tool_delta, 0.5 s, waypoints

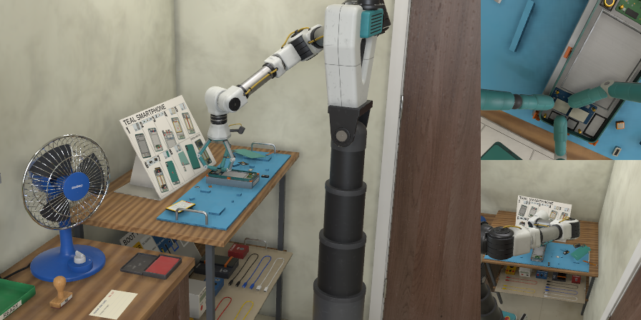R -69 789 2155, 2 100 3, -38 3 -92, 19, tips 0 -15 166, 14 8 167, -14 8 167. Base. Camera 809, 0 32 95, 100 -1 0

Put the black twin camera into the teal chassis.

R500500485500500500501t500499501i500501500m500500500 B500501500
